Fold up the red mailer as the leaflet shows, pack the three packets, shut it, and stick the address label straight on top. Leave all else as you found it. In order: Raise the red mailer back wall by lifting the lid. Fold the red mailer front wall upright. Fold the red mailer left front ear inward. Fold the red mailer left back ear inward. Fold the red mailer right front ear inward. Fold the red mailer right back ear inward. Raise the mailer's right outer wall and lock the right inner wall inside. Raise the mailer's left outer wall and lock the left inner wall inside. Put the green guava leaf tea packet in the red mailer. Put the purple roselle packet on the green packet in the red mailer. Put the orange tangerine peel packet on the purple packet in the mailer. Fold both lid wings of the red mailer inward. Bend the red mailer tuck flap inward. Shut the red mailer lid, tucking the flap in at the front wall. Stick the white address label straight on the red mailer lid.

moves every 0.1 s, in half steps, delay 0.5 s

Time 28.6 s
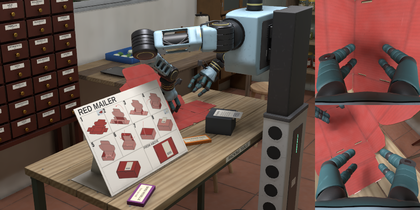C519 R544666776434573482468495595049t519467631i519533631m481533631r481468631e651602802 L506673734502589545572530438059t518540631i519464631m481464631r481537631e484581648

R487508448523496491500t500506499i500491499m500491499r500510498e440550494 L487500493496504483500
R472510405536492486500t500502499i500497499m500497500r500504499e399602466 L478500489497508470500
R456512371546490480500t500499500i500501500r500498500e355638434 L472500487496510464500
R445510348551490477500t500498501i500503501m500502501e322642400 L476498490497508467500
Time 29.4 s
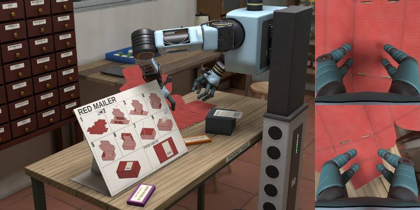C519 R545668761441580510461461583041t519471630i519528630m481529630r481473630e635617798 L501672732526588541574510433066t518541631i519459631m481459631r481541631e485583645

R455512330528492486500e386510328
R465510357519494490500e420498356 L504500499
R480504407e455494410
hold
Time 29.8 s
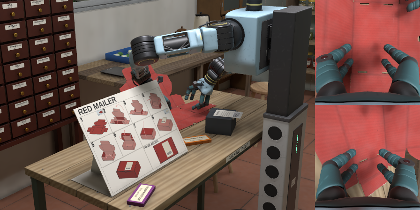C519 R536670740450582528452447570045t519469631i519531631m481530631r481470631e612632783 L499672731537584539572500431066t518541631i519459631m481459631r481541631e485586644

R501500488
hold
hold
hold
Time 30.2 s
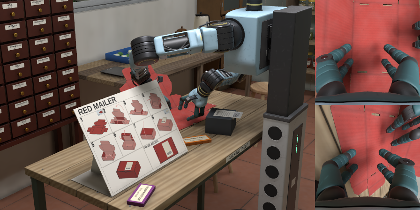C519 R528672714456579542444439556046t519469632i519531631m481530631r481470631e591636756 L499672731538584539572500431066t518541631i519459631m481459631r481541631e485586644

R502502498
R502502500e502488500 L502500500e501494506
Re504476499 Le502488511
Re507464497 Le503482513
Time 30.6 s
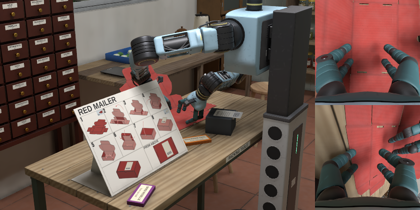C519 R527672708457579543443439555045t519469632i519531631m481530631r481470631e589635751 L499672731538584539572500431066t518541631i519459631m481459631r481541631e485586644

Re509460496 Le505482515
Re509460496 Le505482515
R502498500e507462497 Le505482513
Re505466497 L502498500e504484511
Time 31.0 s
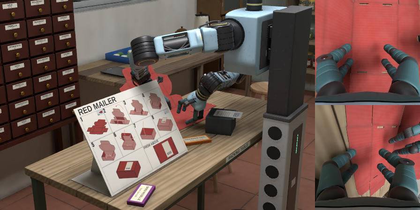C519 R527673708457580542443439555045t519469632i519531631m481530631r481470631e589635751 L499672731538584539572500431066t518541631i519459631m481459631r481541631e485586644

Le504490509
hold
hold
hold
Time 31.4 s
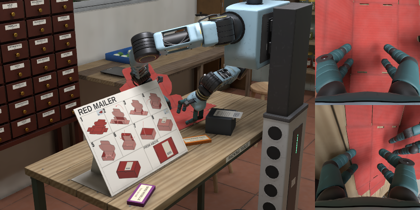C519 R527673708457579543443439555045t519469632i519531631m481530631r481470631e590628750 L499672731538584539572500431066t518541631i519459631m481459631r481541631e486582647

hold
R502504498488502489500 L505500497
R503512497478502481500 L508502494
R503524495477502476500 L510502492500502500500
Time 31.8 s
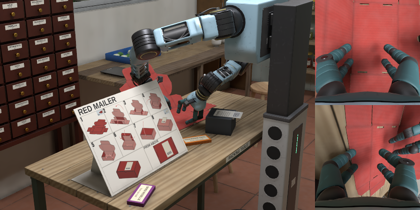C519 R527673708457579543443439555045t519469632i519531631m481530631r481470631e591624750 L499672731538584539572500431066t518541631i519459631m481459631r481541631e486581648

R502532498483502484500 L510502492
R497526503495500495500 L510504492
R491514512506500508500 L510504492500502500500
R486502517516500518500
R483498521520500521500
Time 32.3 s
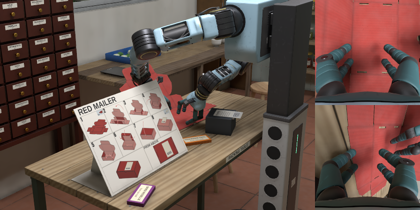C519 R527673708461583539441445558045t519469632i519531631m481530631r481469631e591625750 L499672730538584539572500431066t518541631i519459631m481459631r481541631e486581647

R486498515516500518500
Rt500499500
hold
Rr500500501
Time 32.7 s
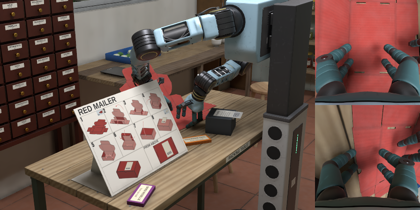C519 R526678708466588534438452562045t519470631i519531631m481530631r481469631e592625750 L500673729538584539572500430066t518541631i519459631m481459631r481541631e487581647

R502500502
hold
hold
Rt500499500r500499500
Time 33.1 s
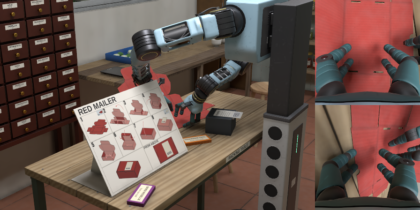C519 R524677710458581541443441557045t519470631i519531631m481530631r481470631e591625749 L501673729539584539571500430066t518541631i519459631m481459631r481541631e487582646

hold
Rt500498500 L503498503
Rr500498500
hold
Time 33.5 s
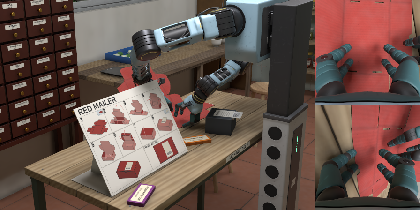C519 R524677710457580542443440557045t519470631i519531631m481530631r481470631e591625749 L501673729539584539571500430066t518541631i519459631m481459631r481541631e487582646

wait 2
Re491496504 L497514505500502500500
R502502500502502500500 L491530510
Re483490504 L488544516500504502500
R502502500500504500500 L488544518
L491532512502502502500
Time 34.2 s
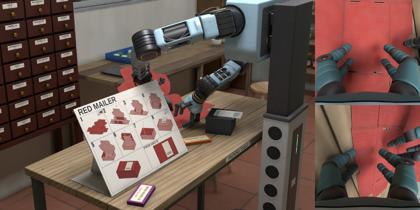C519 R524677710457580542443440557045t519469631i519531631m481530631r481470631e591625749 L501673729539584539571500430066t518541631i519459631m481459631r481541631e487581647

R500502502r500498501
R494502507500502500500 Lm500495501r500497501
R487502511r500497501 L500522502m500493501r500496501
R484502517 Lm500492501r500495501
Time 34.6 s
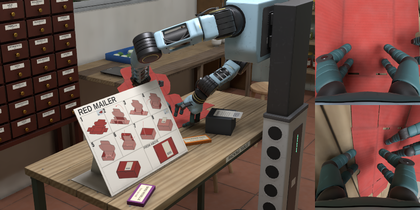C519 R524677710458580542444440557045t519470631i519531631m481530631r481470631e590624750 L499678731539584538570500429066t518541631i519459631m481459631r481541631e487585649

R481502518r500497500 Lm500491502r500494502
Lm500490502
R487502513t500501500 Lm500489501r500493502
R487492513t500503500i500495499m500496499r500505500 Lm500488501
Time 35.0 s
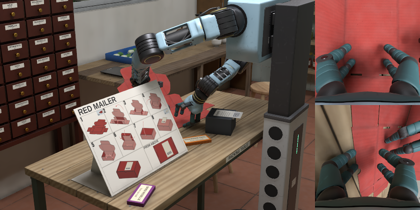C519 R524677710458580543444440558045t519469631i519531631m481530631r481470631e589623750 L498678732538584538570501429066t518541631i519459631m481464630r481544630e488586651

R487478513t500507499i500490498m500491498r500511499 Lm500488501r500493501
R486464515 Lm500487501
R484456517 Lm500488501r500494502
R481454520 Lm500488500
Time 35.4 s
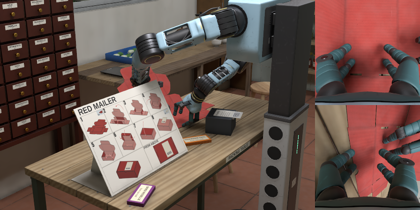C519 R523676711459581543444441558048t519467631i519531631m481530631r481466631e588623750 L498678732538584538570501429066t518541631i519459631m481463631r481543631e488586652

R479458522t500498501i500508502m500508502r500498501 Lm500488500
R478462524r500495501
R476466525i500508501
R481478520t500499500
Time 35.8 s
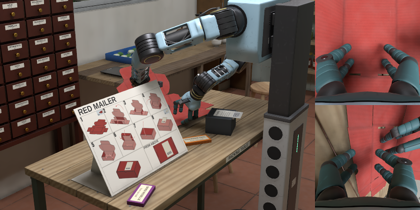C519 R522673712459581542444441558038t519469631i519523630m481523630r481468631e588623751 L498678732538584538570501429066t518541631i519459631m481461631r481541631e488586652

R487488513 Lm500487500r500496501
hold
hold
hold
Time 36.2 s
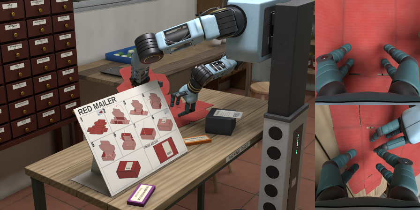C519 R519666716458580543445440558042t519470631i519528631m481528631r481471631e587621754 L498678732538584538570500429066t518541631i519459631m481460631r481540631e488586652

Lm500486500
Lr500497501
R497502503
R497504505
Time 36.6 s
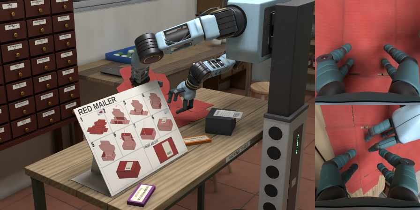C519 R517664717458580543445440558045t519469631i519531631m481530631r481470631e586620755 L498678732538584538570500429066t518541631i519459631m481460631r481540631e488586652

R496504507 Lm500486499
hold
Lm500485499
Lr500498500
Lm500488499
Lm500490500
R500504498 Lr500498501
R516512483 Lm500491500
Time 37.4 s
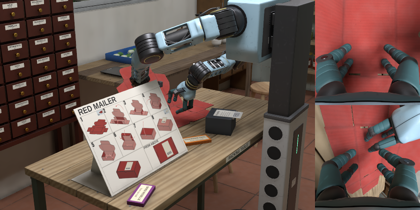C519 R517664718458580543445440558045t519469631i519531631m481530631r481470631e586620755 L498678732538584538570500429066t518541631i519459631m481458631r481540631e488586652

R530522466 Lm500492500r500498502
R538528459
R533534464 Lm500492500
R524544475e508508483 Lm500493500
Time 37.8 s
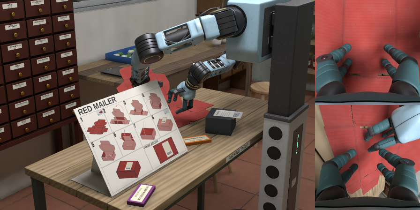C519 R517664718458580543445440558045t519469631i519531631m481530631r481470631e586620755 L498678732538584538570500429066t518541631i519459631m481456631r481541630e488586652

R516552483500498498500e500502490
R508552494e497500493 Lm500494501
R500546502e499500496
R491532510 Lm500495501
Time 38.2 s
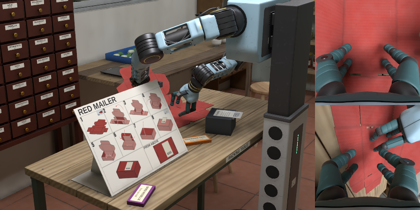C519 R521666714458580543445440558045t519469631i519531631m481530631r481470631e587622753 L498678732538584538570500429066t518541631i519459631m481456631r481541631e488586652

R486518515
R484506517
R481504520 Lm500495500r500497502
R481504522 Lm500496500
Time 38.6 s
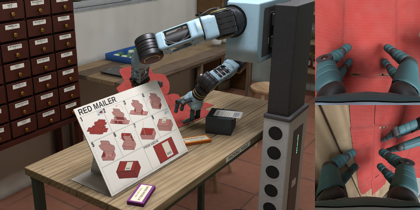C519 R524674710458580544444439557045t519469631i519531631m481530631r481470631e588623750 L498678732538584538570500429066t518541631i519459631m481457631r481541631e488586652

R481504522r500499500
R481506520 Lm500497500
Lm500499500
Rr500504500
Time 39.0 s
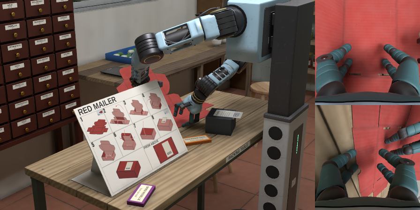C519 R523677711458580543444440557044t519470631i519531631m481530631r481470631e588623750 L498678732538584538570500429066t518541631i519459631m481457631r481541631e488586652

Rt500504500r500505500 Lm500500501
Rt500505501r500506501 Lm500501501r500499501
Rt500506501r500507501 Lm500502501r500500501
hold
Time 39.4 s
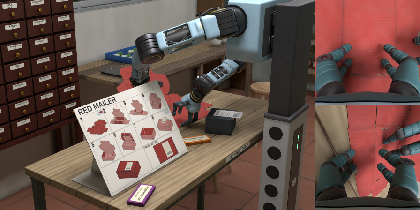C519 R522676712459581542443441557048t519467631i519531631m481530631r481466631e587622751 L498678732539584537570500428066t518541631i519459631m481455631r481540631e488586652

Rt500507500r500508500 Lm500503500
R486502517 Lm500503500r500500501
R482488516t500508499r500509499 L500522500505502497500m500504500
R479474518 L500522500505502495500
R480460516r500510499 L502522498507502495500m500506501
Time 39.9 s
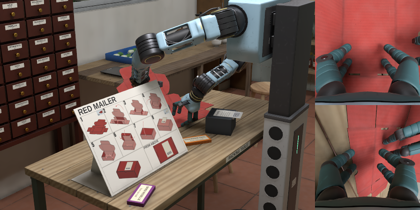C519 R522676712459581541443442558048t518467632i519531631m481530631r481466631e587622752 L498678732538584538570500429066t518541631i519459631m481456631r481540631e488586652

R479456520t501510499r500511499 L505522497507500495500m500507501r500502501
R476456523r500512499 L505522497507500495500m500508501r500503501
R471460528t501511498e483486519 Lm500509501
R468464534t501512498r500513498e483484521 L505522497505500497500m500510500r500505501
R468476532r500513498 Lm500511500
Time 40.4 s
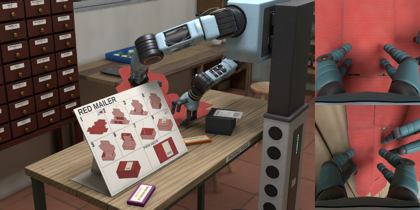C519 R520674713459581542443442558048t518466632i519531631m481530631r481466632e587622752 L497678732540583538570500428066t518541631i519459631m481455631r481539631e488587652

Rt500498500r500500499 L507522497m500511500r500505502
Rt499493501r500494501 Lm500511501r500504502
R500496500t499493501r500493501
hold
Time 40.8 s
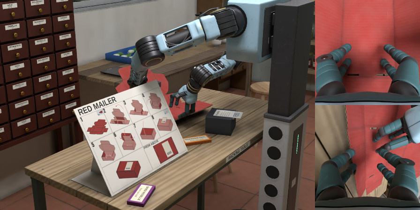C519 R517666716459581542443441557040t519474630i519531631m481530631r481473631e584620755 L497678732542581541570500428066t518541631i519459631m481455631r481539631e489588650

Lm500511501
Lm500512500r500504502
Rr500499500
R504500499 Lm500512500
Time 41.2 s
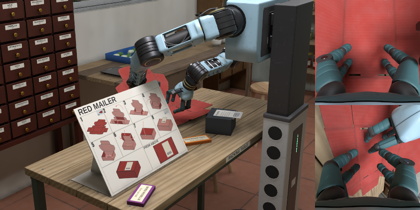C519 R515665719459580543444440557042t519472631i519531631m481530631r481473631e583619756 L497678732542581541570500428066t518541631i519459631m481457631r481541631e489588650

Lm500512500r500505501
R504500499
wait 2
Lm500512500
hold
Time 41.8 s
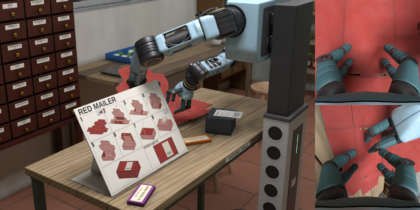C519 R515664718458580543444440557045t518470631i519531631m481530631r481470631e583619756 L497678732542581541570500428066t518541631i519459631m481458631r481540631e489588650

R502502498
R521512482502500502500 Lr500505501
R539528464503500505500
R549546456505500507500
R544560459
R529558472e509510478
R513550487e499500487
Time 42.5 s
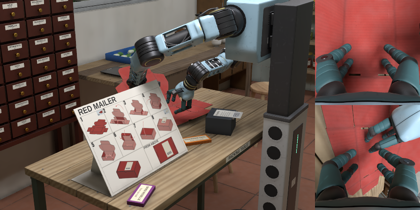C519 R515664718458580543444440557045t518470631i519531631m481530631r481470631e584619756 L497678732542581541570500428066t518541631i519459631m481459631r481541631e489588650

R500534502e492496498
R491520512
R486510515
R484504517
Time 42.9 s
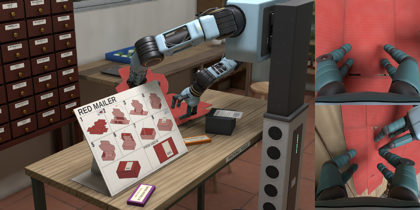C519 R521670712456578545446437556045t518470631i519531631m481530631r481470631e587622752 L497678732542581541570500428066t518541631i519459631m481459631r481541631e489588650

hold
R489502514 Lm500510500r500506501
R489494514
R489484514 Lm500508500r500508501
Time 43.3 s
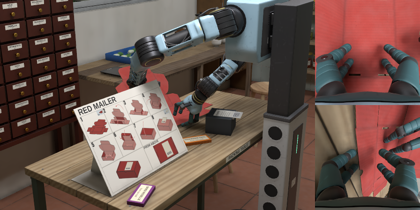C519 R522677711456577545446437556045t518470631i519531631m481530631r481470631e586622750 L497678732542581541570500428066t518541631i519459631m481460631r481541631e489588650

R488476516
R488470516t500504500r500505500 Lm500507500r500509501
R486468517t500506500r500506500
R483468521r500507500 Lm500506500
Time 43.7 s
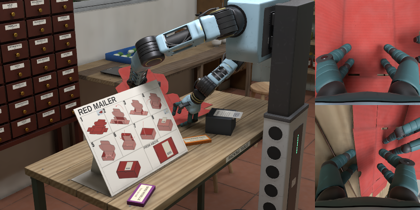C519 R521677712456578544445438556046t518468631i519531631m481530631r481468631e586621751 L497678732542581541570500428066t518541631i519459631m481461631r481539631e489588650

R481470522t500508500r500508500 Lr500510500
R478472526r500509500 Lm500505500
R475474527t501508500r500509500
R476476525t501507499r500508500 Lm500504500r500510501
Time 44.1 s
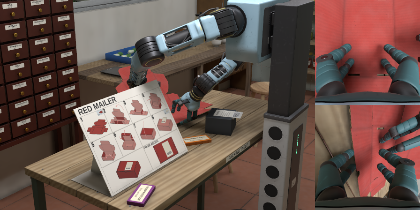C519 R521674713456578544445438556049t518465631i519531631m481530631r481465631e586621753 L497678732542581541570500428066t518541631i519459631m481461631r481539631e489588650

R483482519r500506499 Lr500510501
Rt500504499 Lm500502501
Lr500510501
Rt499502499r500503499 Lm500501501
